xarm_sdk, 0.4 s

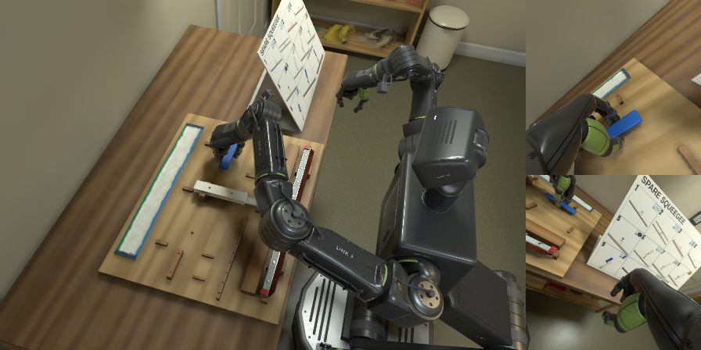R 255 -348 90, 0 1 -100, 98 -21 0, 18, tips 15 24 124, 16 70 125, 6 43 74, -10 40 66, -21 39 60. L 557 -102 44, 0 0 -100, -100 1 0, 25, tips 15 -25 125, 24 -65 126, 6 -65 126, -10 -40 66, -21 -39 60. Base. Camera 289 621 945, 13 -59 -79, -96 -27 4
right.set_servo_cartesian([255.2, -347.8, 90.1, -179.8, -0.6, 78.1])
right.set_gripper_position(155)
right.move_thumb(15.1, 24.2, 124.3)
right.move_index(15.6, 70.0, 124.9)
right.move_middle(6.1, 43.5, 73.9)
right.move_ring(-9.9, 40.0, 66.2)
right.move_little(-21.4, 39.2, 59.9)
left.set_servo_cartesian([557.0, -102.1, 43.6, 179.8, 0.2, -90.7])
left.set_gripper_position(219)
left.move_thumb(15.1, -25.1, 124.6)
left.move_index(23.8, -65.1, 125.9)
left.move_middle(6.3, -64.6, 125.6)
left.move_ring(-10.0, -40.2, 66.1)
left.move_little(-21.4, -39.1, 59.6)
base.move(0.0, 0.0, 0.0)

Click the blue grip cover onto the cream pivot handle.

right.set_servo_cartesian([255.5, -347.7, 90.0, -179.8, -0.6, 78.1])
right.set_gripper_position(154)
right.move_thumb(15.2, 24.0, 124.3)
right.move_index(15.5, 69.9, 124.8)
right.move_middle(6.5, 42.9, 74.0)
right.move_ring(-9.9, 40.0, 65.7)
right.move_little(-21.6, 39.5, 59.2)
left.set_servo_cartesian([556.7, -101.9, 42.1, 179.7, 0.3, -90.7])
left.set_gripper_position(64)
left.move_thumb(16.2, -43.7, 119.4)
left.move_index(22.8, -56.0, 122.7)
left.move_middle(6.3, -58.6, 122.5)
left.move_ring(-10.0, -40.2, 62.0)
left.move_little(-20.4, -39.7, 55.8)
base.move(0.1, -0.1, 0.0)
